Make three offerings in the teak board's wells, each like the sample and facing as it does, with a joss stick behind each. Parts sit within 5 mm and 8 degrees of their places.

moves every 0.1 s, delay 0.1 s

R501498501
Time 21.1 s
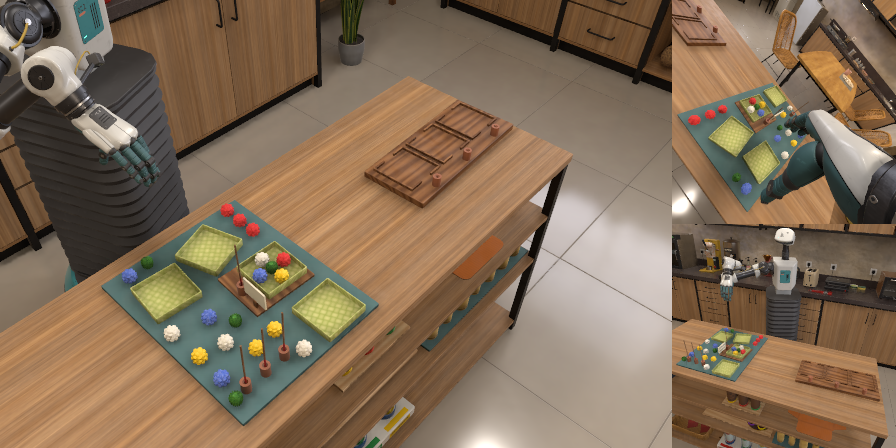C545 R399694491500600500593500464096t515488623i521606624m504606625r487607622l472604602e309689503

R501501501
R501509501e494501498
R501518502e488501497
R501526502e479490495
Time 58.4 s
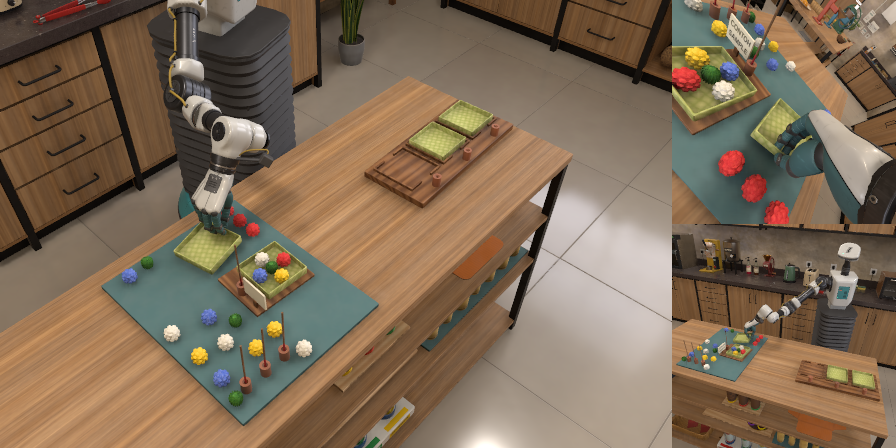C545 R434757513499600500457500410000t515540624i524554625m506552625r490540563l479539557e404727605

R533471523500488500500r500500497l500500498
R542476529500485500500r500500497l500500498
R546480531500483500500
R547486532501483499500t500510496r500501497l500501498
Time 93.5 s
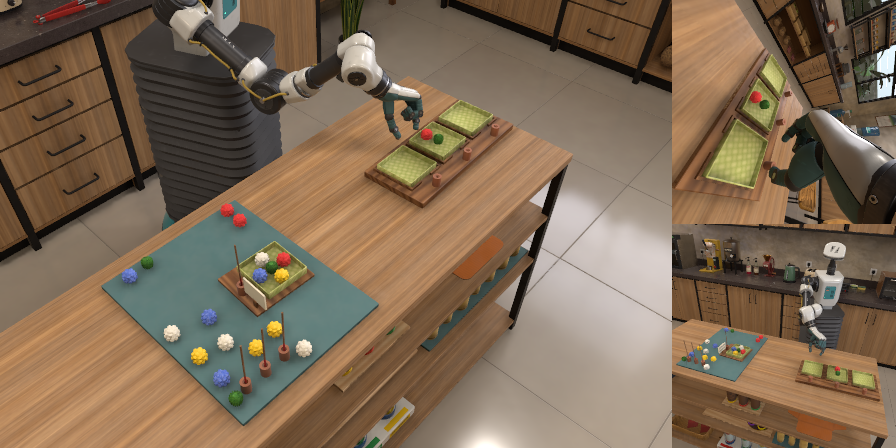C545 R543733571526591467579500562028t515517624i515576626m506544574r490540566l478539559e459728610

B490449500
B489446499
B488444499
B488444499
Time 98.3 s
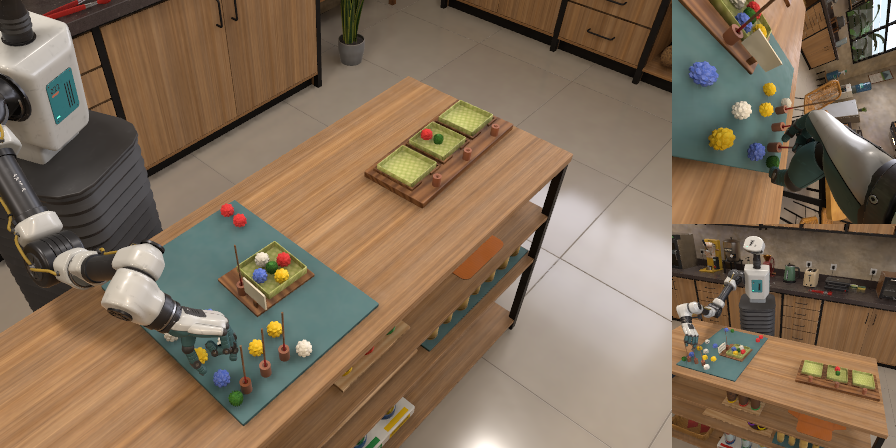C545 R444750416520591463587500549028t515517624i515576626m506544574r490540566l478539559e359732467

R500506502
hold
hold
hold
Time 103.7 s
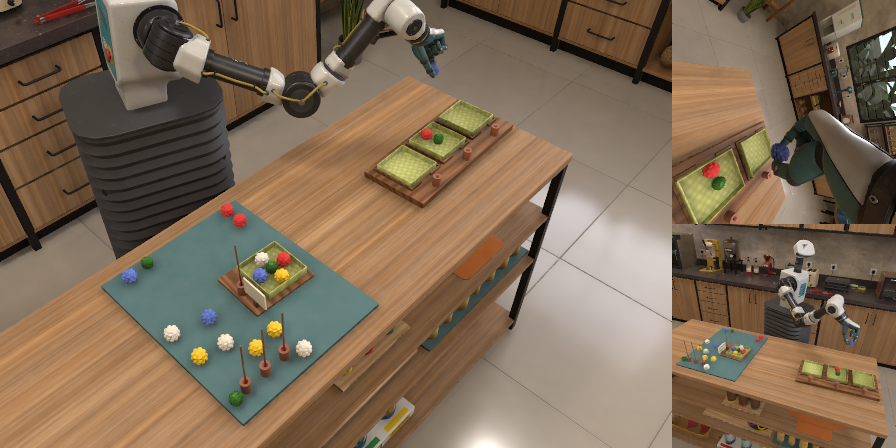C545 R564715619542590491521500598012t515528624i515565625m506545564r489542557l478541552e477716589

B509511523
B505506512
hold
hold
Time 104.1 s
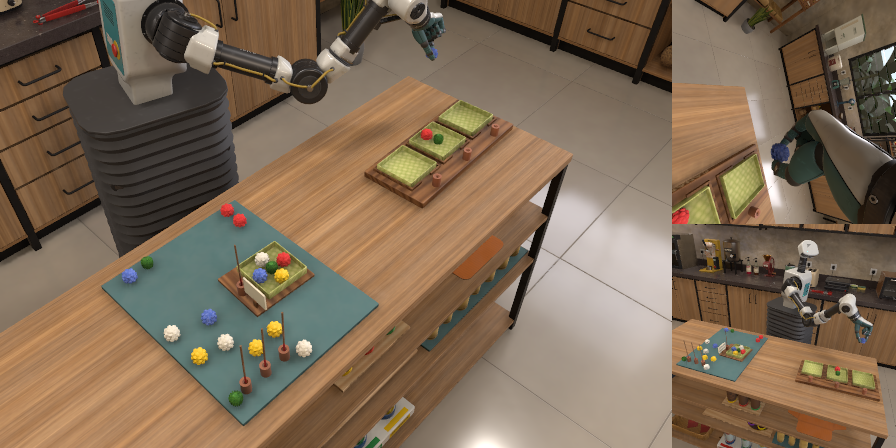C545 R565715636542590493515500599012t515528624i515565625m506545564r489542557l478541552e481716603

hold
hold
hold
hold
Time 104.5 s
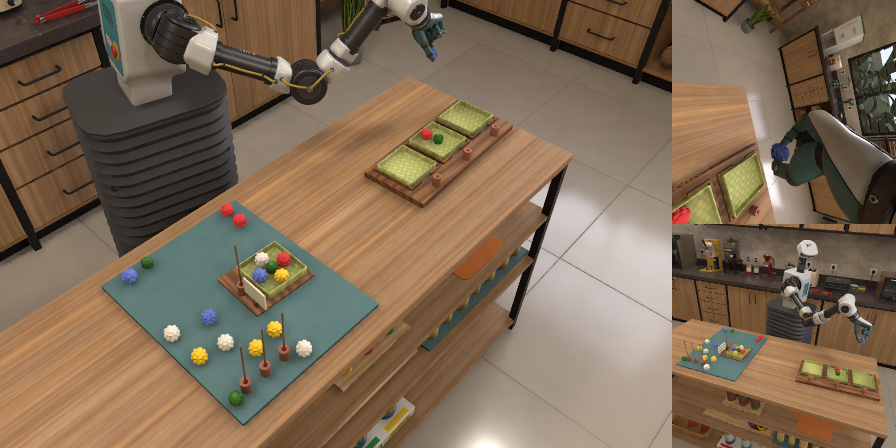C545 R565715635542590494516500599012t515528624i515565625m506545564r489542557l478541552e481716603

hold
hold
R501499490500504500500
R503500480500508500500
R506501469500512500500
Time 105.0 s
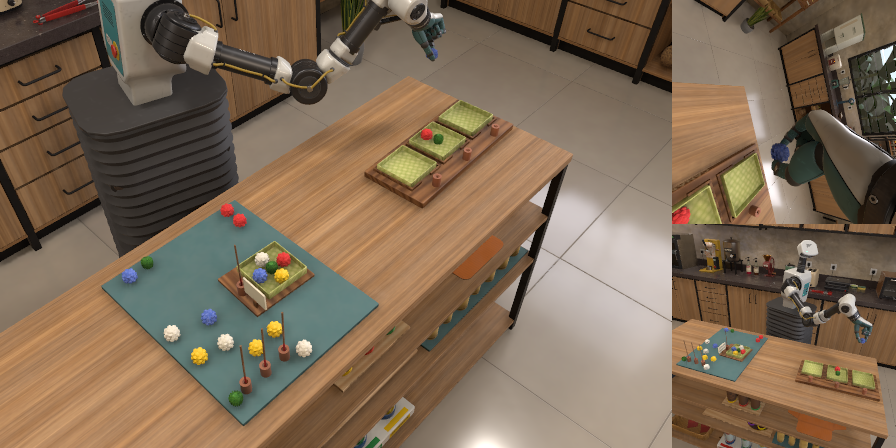C545 R566715634542590493517500598012t515528624i515565625m506545564r489542557l478541552e481717603

R508502461500515500500
R510505456500517500500
R511508453500518500500
R511513452500519500500
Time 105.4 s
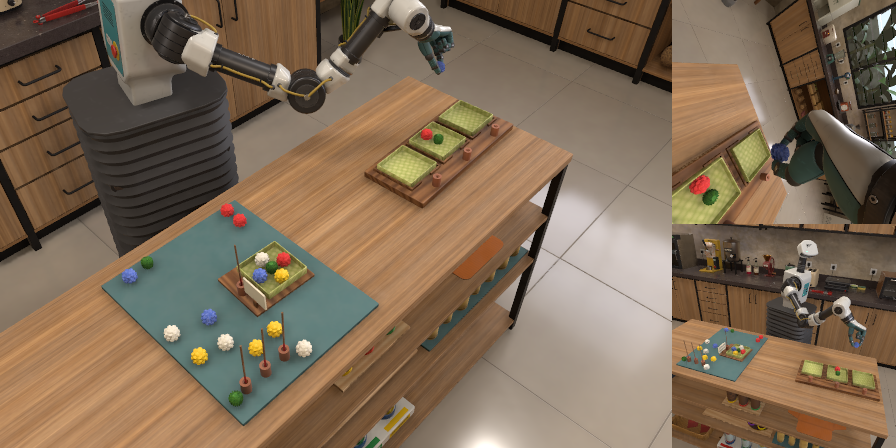C545 R569717618539591485537500593012t515528624i515565625m506545564r489542557l478541552e480718594

R510516452500519500500
R509522456499517500500
R508529463499514499500t499506499
R505540477500509499500
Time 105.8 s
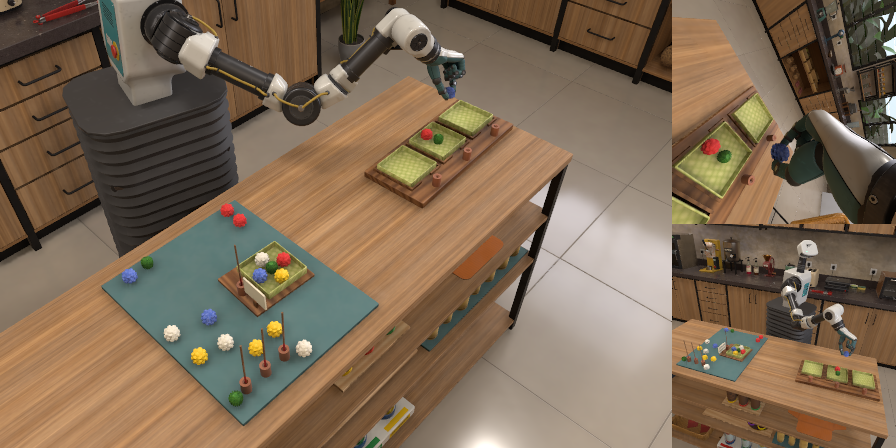C545 R574725598534591475560500580012t515528624i515565625m506545564r489542557l478541552e478720583

R501547491500504500500
R498547499
R498542501
R498534501
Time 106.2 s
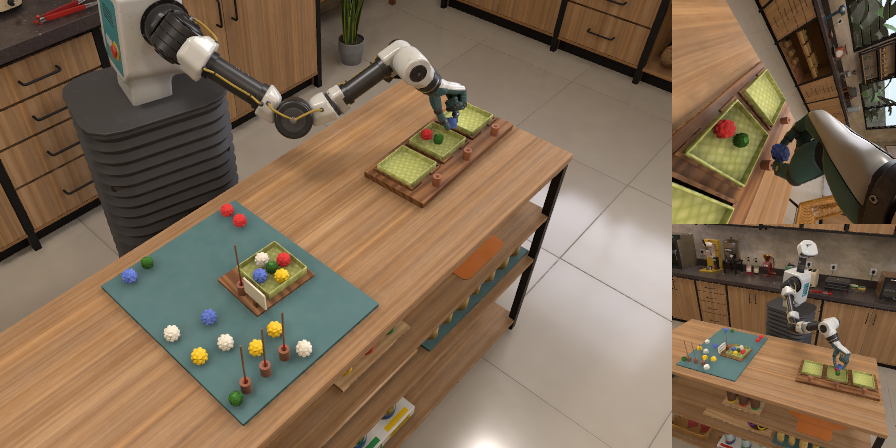C545 R575743592531591472566500575012t513528624i515565625m506545564r489542557l478541552e473727578

R498526501
R499517500
R498512500
R499506501t502506499
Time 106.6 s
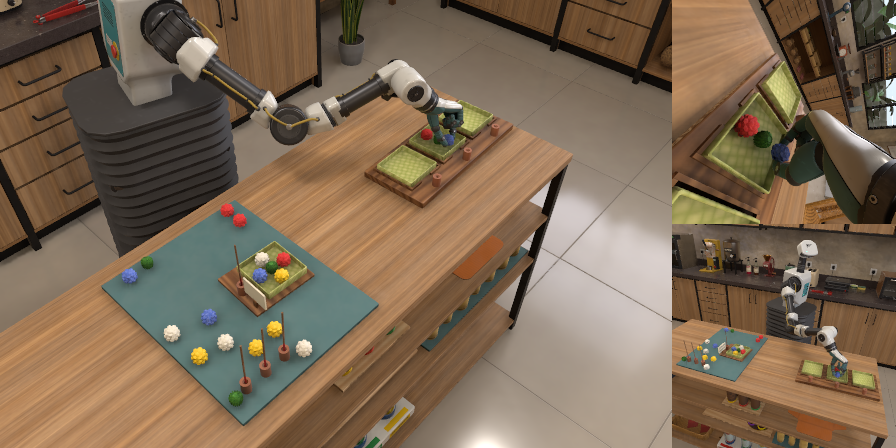C545 R575756592531591472566500575012t513528624i515565625m506545564r489542557l478541552e470731578

R499502501
hold
R498498500
hold
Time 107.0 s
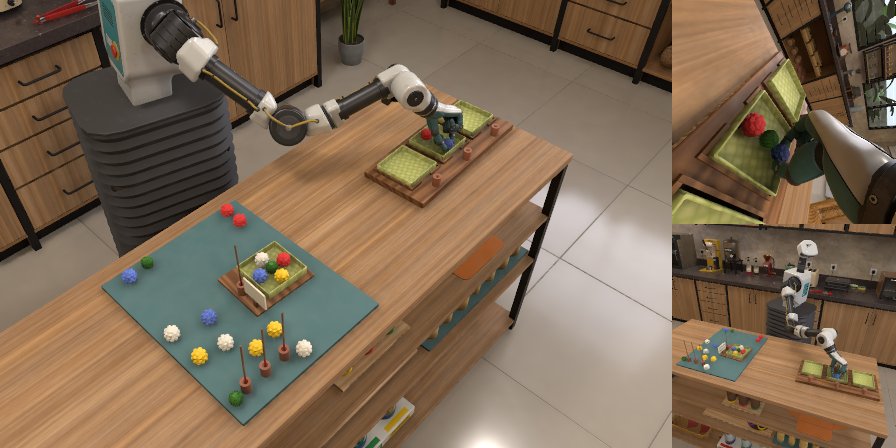C545 R576758592531591472566500575012t514528624i515565625m506545564r489542557l478541552e469732578

hold
R499498500t501504499i501496499
R499499500t500501500i500499500
R499499501t500499500i500501500
R499498501t500497500i500503500
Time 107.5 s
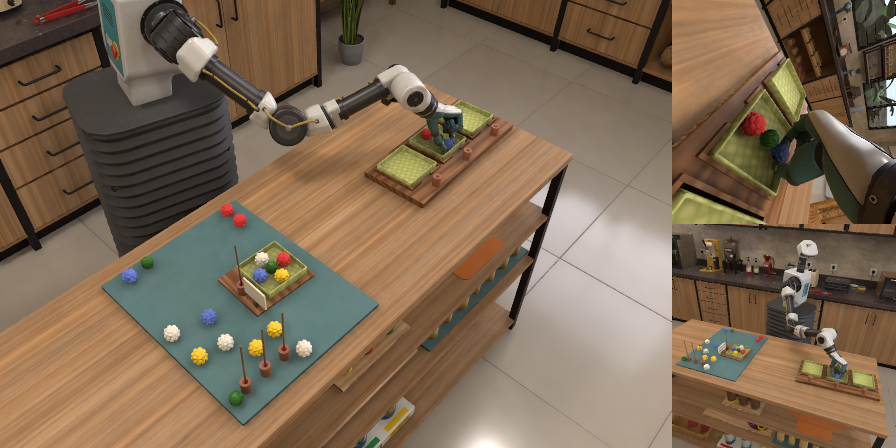C545 R576758592531591472566500575013t515527624i515566625m506545564r489542557l478541552e469732578

R499494500t500495500i500505500
R499489500t500493500i500507500m500499504r500499504l500499503
R498480500i500504500m500500506
R498472501t501498500i500502500m500500506
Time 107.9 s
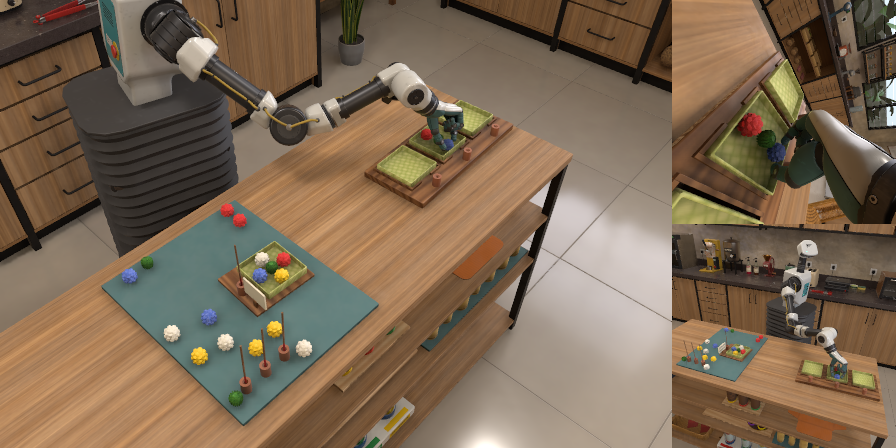C545 R576756592531591472566500575022t514521624i515572625m506544567r490541559l478540554e470732578

R498462501m500500505r500500502l501500502
R498456500m500499504r500500502
R499450500m500500502l500500502
R499448500m500500501r500500502l500500502
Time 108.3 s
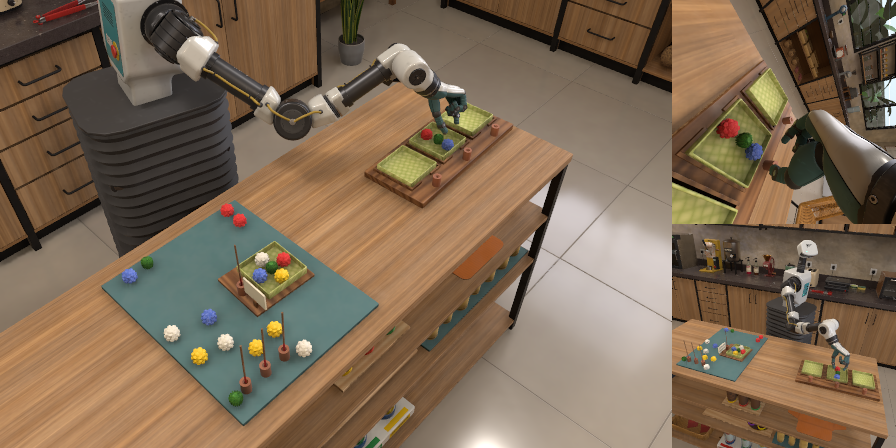C545 R575741592532591472566500575023t515520624i515573625m506544573r490541562l478540556e473727578

R498449501m500500501r500500502
R498453500r500500502l501500501
R498461500r500500502l501500501
R498470500
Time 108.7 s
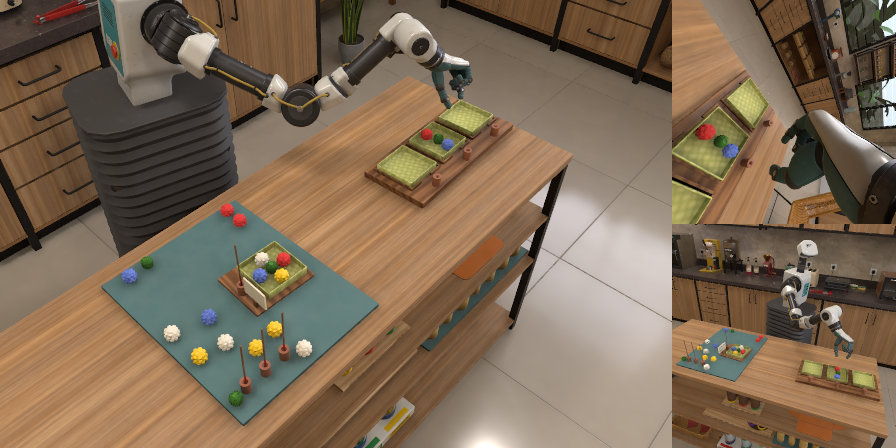C545 R576721592532591472566500575023t515520624i515573625m506544574r490541565l478540558e478718581

R498483501r500499501l500499501
hold
hold
hold
Rl501500500 B499499498
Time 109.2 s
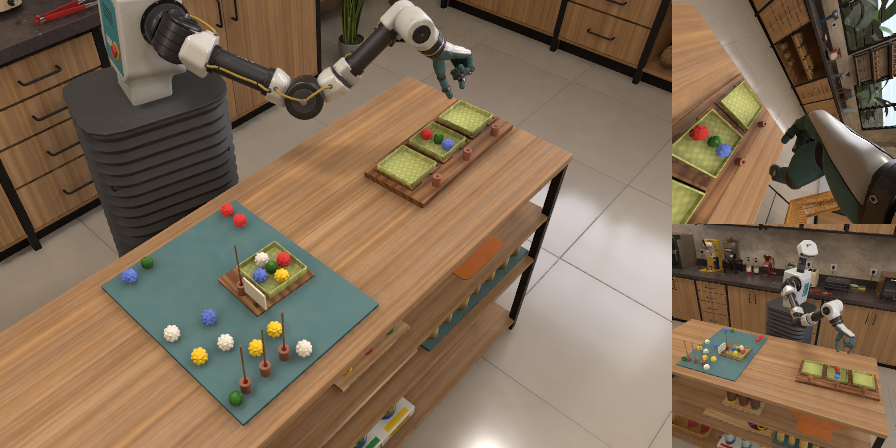C545 R575716592531591472566500575023t515520624i515573625m506544574r490540566l478539559e481714583

B495496493
B490492486
B484488478
B479484470
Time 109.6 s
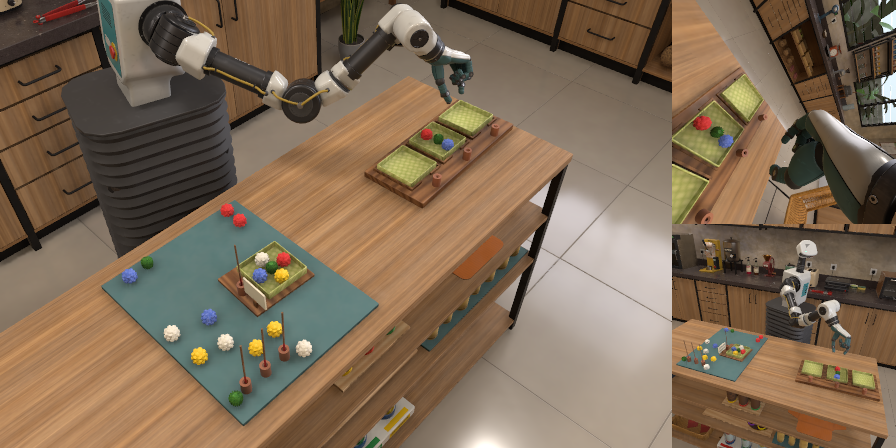C545 R573716584531591471568501573023t515520624i515573625m506544574r490540566l479539559e479714579

B474481463
B470478457
B466475452
B462473447
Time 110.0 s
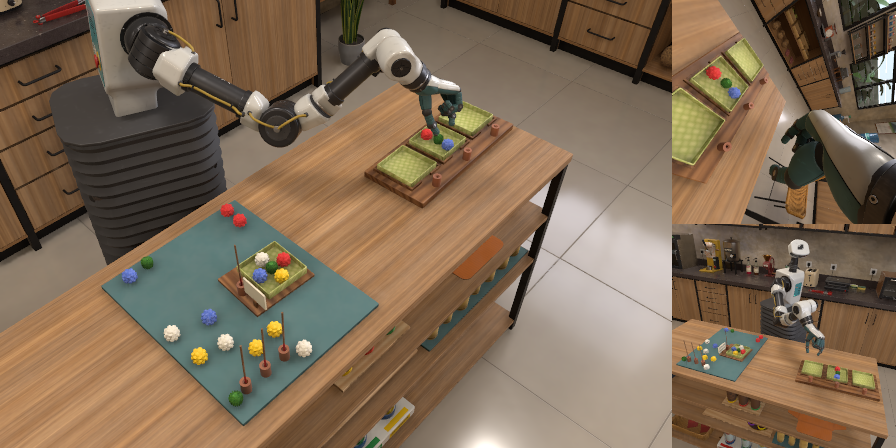C545 R561716549527591468576500565023t515520624i515573625m506544574r490540566l479539559e468714556

B460472445
B459471442
B458470441
B458470441
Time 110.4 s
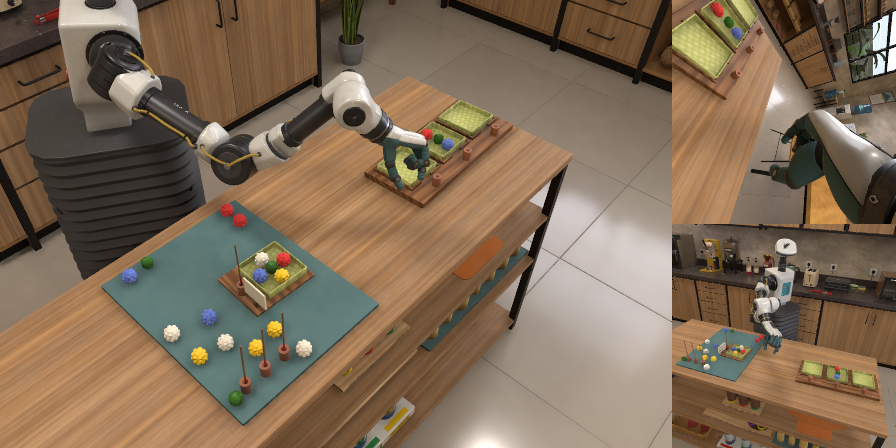C545 R536716500522591464585500552023t515520624i515573625m506544574r490540566l479539559e446715524

B457470441
B459472443
B461473446
B465475450
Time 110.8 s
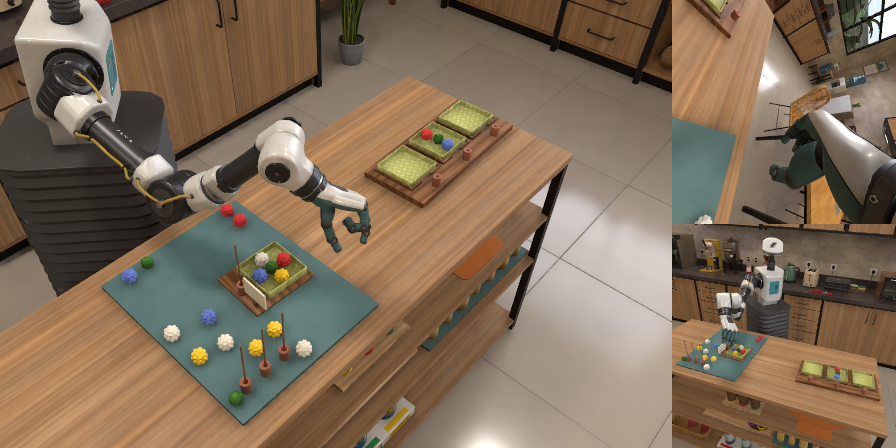C545 R502716456515591461593500537023t515520624i515573625m506544574r490540566l479539559e418714495

B469477455
B473480461
B478483468
B483487475
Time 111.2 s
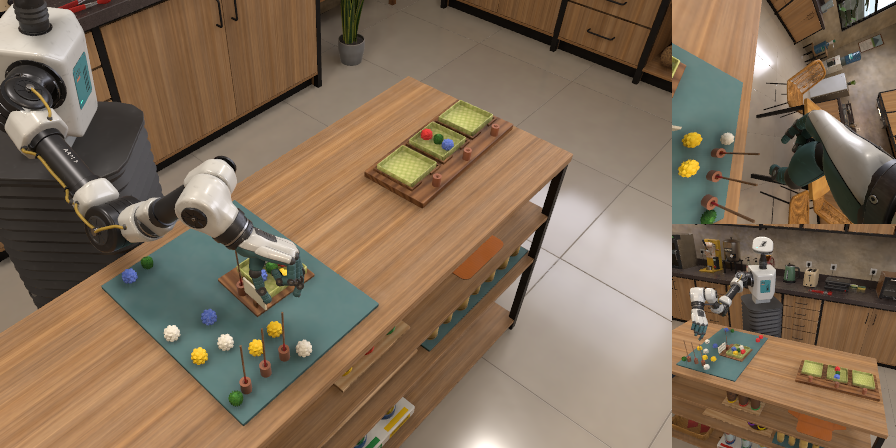C545 R473716427511591460597500525023t515520624i515573625m506544574r490540566l479539559e392714475

B488491483
B493495491
hold
hold
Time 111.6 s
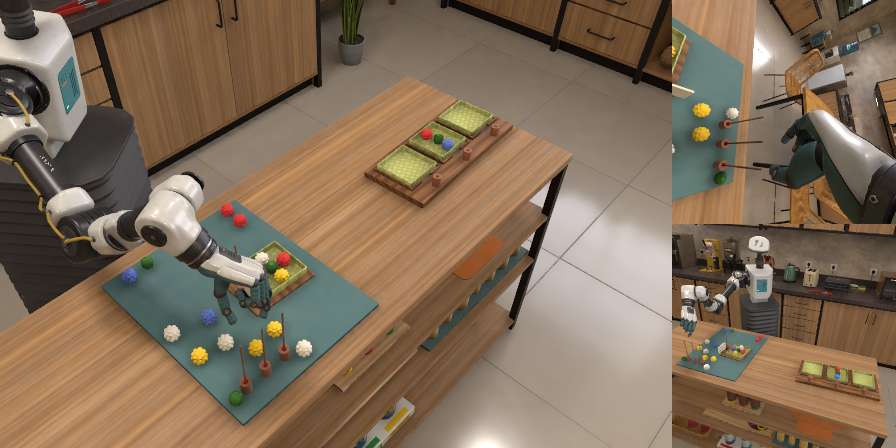C545 R461716418509591459598500521023t515520624i515573625m506544574r490540566l479539559e381714468

hold
hold
hold
hold
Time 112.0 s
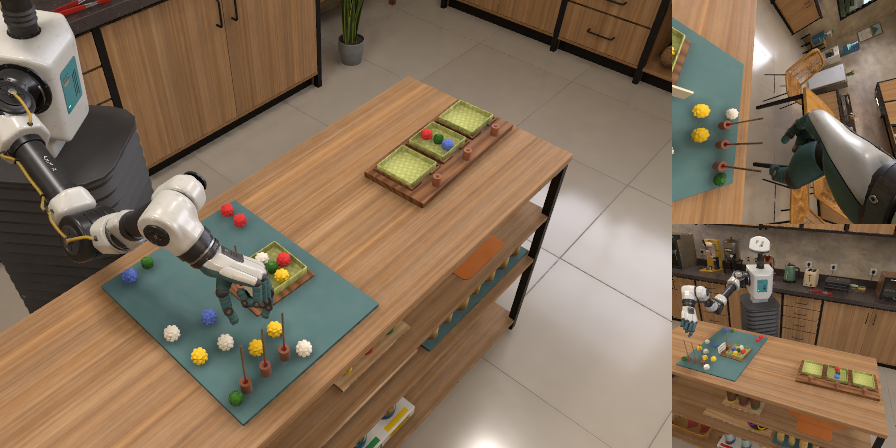C545 R462716418509591459598500521023t515520624i515573625m506544574r490540566l479539559e381714468

hold
hold
R498499500501503500500
R497499497503507500500
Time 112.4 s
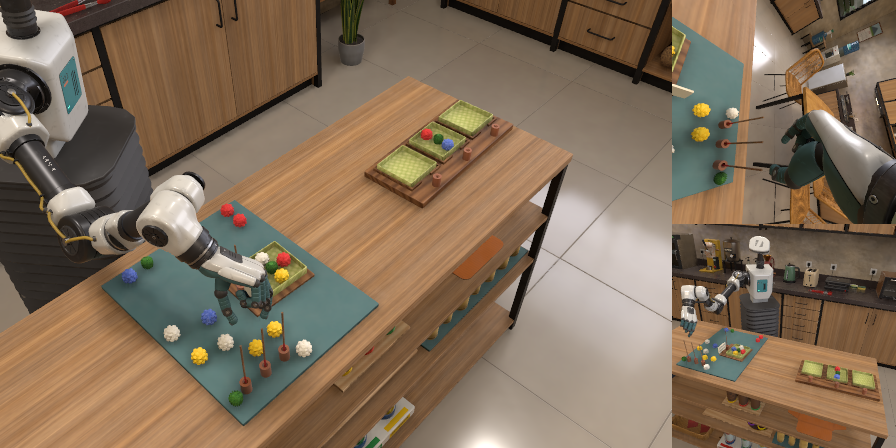C545 R462716418508591459598500521023t515520624i515573625m506544574r490540566l479539559e381714468

R495500495505511501500
R495500494507514501500
R494501493507516500500
R494501492507517500500
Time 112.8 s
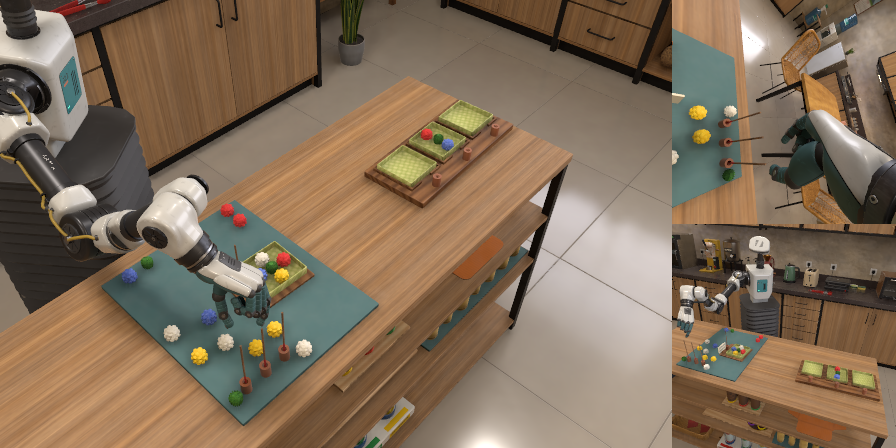C545 R460717416501594466600500504023t515520624i515573625m506544574r490540566l479539559e382713468

R493502492508517499500
R494502492508517499500
R493503491508518499500
R493502492507518498500
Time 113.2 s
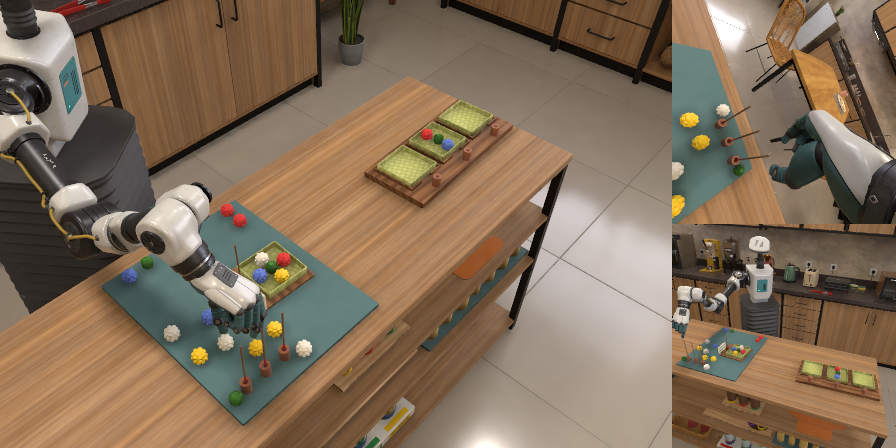C545 R458719412495597477598500479023t515520624i515573625m506544574r490540566l479539559e382712468

R493503492507517497500
R493504492507517497500
R492504491507517497500
R492506492507517496500
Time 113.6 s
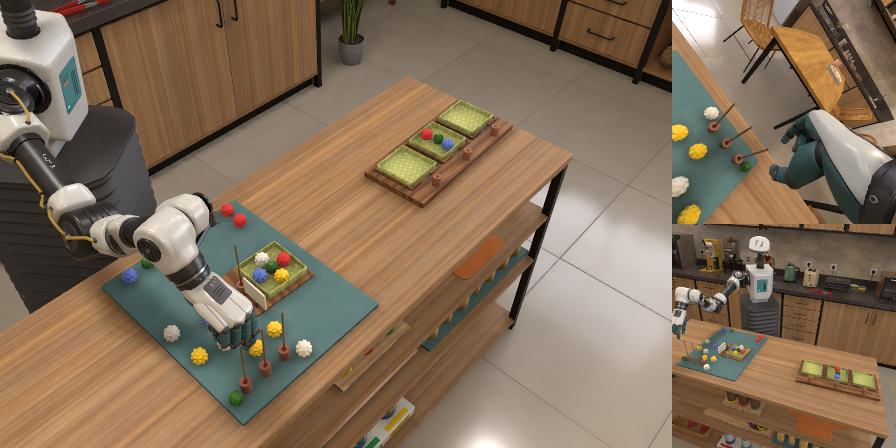C545 R455721408494599490589500455023t515520624i515573625m506544574r490540566l479539559e382711467

R493510492506517495500
R493518493505516496500
R495532496504511497500
R497545499
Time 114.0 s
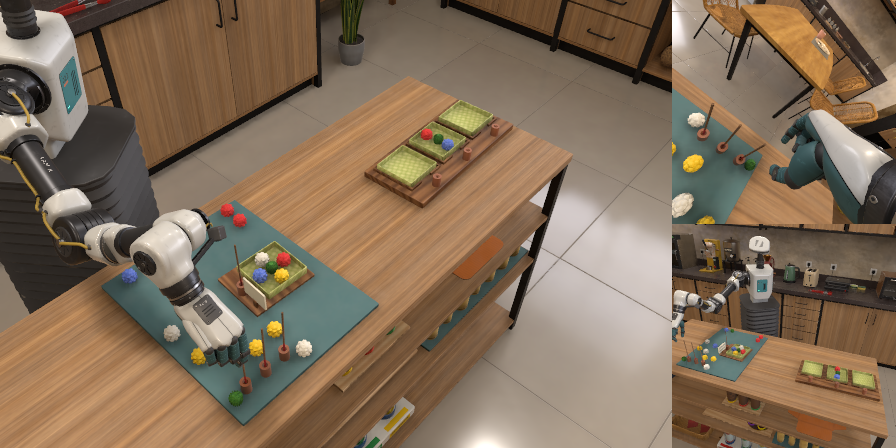C545 R453727405499600499577500436023t515520624i515573625m506544574r490540566l479539559e379714466

R498548501
R499541501
R499532502
R499522502
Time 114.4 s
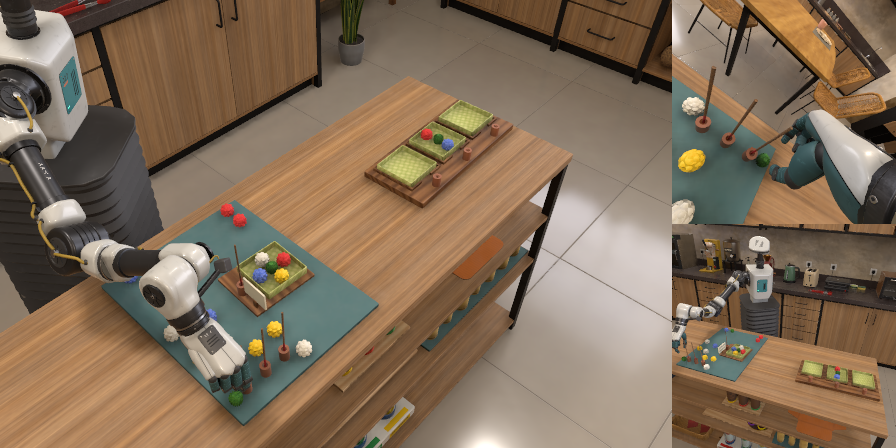C545 R453747405500600500576500434023t515520624i515573625m506544574r490540566l479539559e373722466

R499513502
R499507501
hold
hold
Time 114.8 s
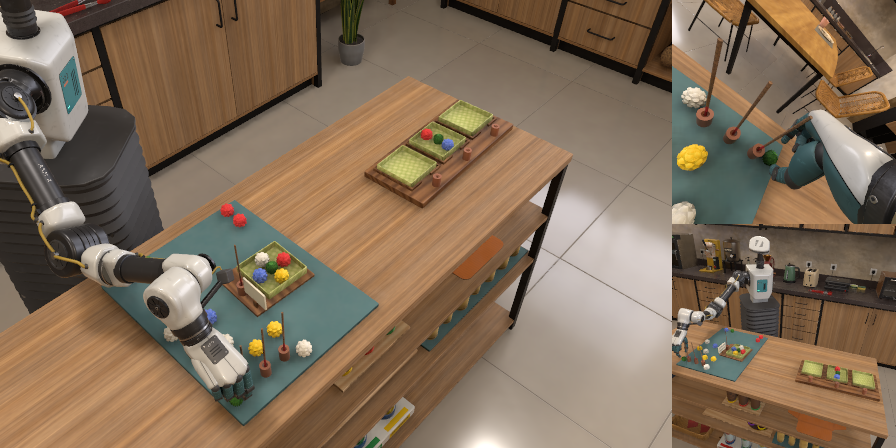C545 R453753405500600500576500435023t515520624i515573625m506544574r490540566l479539559e372725467

hold
R498511501500501500500t500505500i500496500
R497524501
R497523502500501500500t500505500
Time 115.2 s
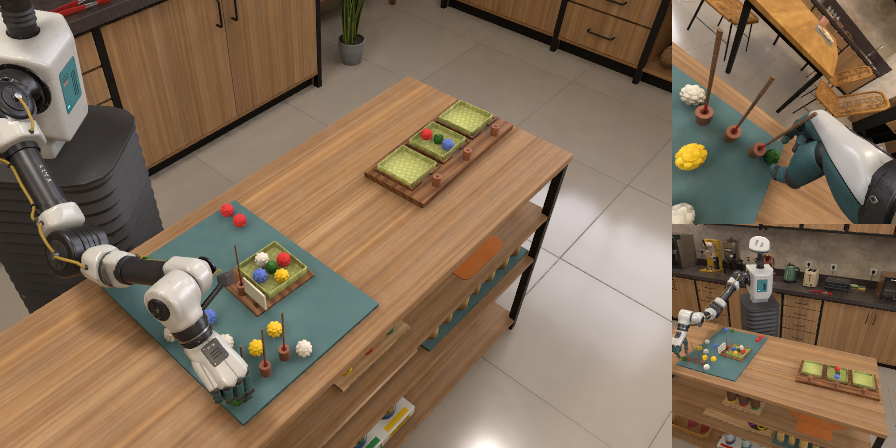C545 R452756405500600500575500434020t515523624i515571625m506544574r490540566l479539559e371725467

R499511501t500504500i500497500
Rt500504500i500497500
Rt500504500i500497500
Rt500504500i500497500
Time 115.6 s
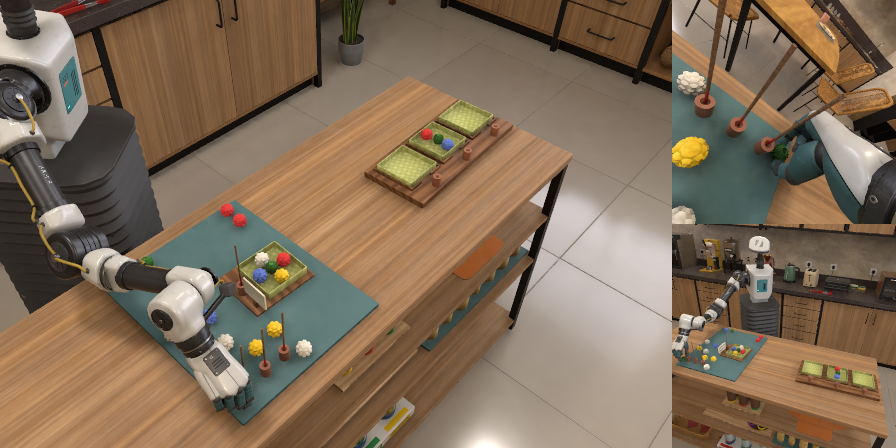C545 R452761405500600500575500434013t516528624i515568625m506544574r490540566l479539559e370728468

Rt500504500i500496500
Rt500502499i500498499
Rt500506498i501494498m500500497r500500497l500500498
R498497501
